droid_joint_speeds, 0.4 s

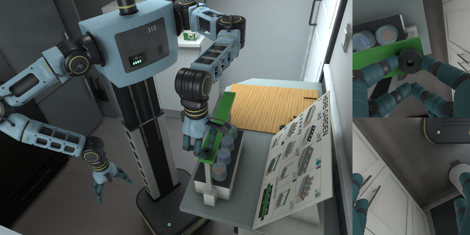R joints -10 83 -50 128 -142 52 149, 212 -320 -6, 0 0 -100, 0 100 0, 112, tips 19 -66 131, 19 66 131, -19 66 131, -19 -66 131. L joints 89 -3 -89 64 -91 90 -4, 489 -78 251, 0 0 -100, 32 -95 0, 21, tips 19 17 130, 19 -20 130, -19 -5 126, -19 4 126. Torso joints 906. Base. Camera 874 -361 761, -68 39 -62, 58 80 -14

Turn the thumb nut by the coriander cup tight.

[0.00, 0.00, 0.00, 0.00, 0.00, 0.00, 0.00, 0.00, 0.000, 0.000, 0.000, 0.000, 0.000, 0.000, 0.000, 0.000, 0.000, 0.000, 0.000, 0.000, 0.01, 0.11, -0.01, 0.08, 0.02, 0.00, -2.19, 0.94, 0.000, 0.000, 0.000, 0.000, 0.000, 0.000, 0.000, 0.000, 0.000, 0.000, 0.000, 0.000, 0.000, 0.000, 0.000, 0.000]
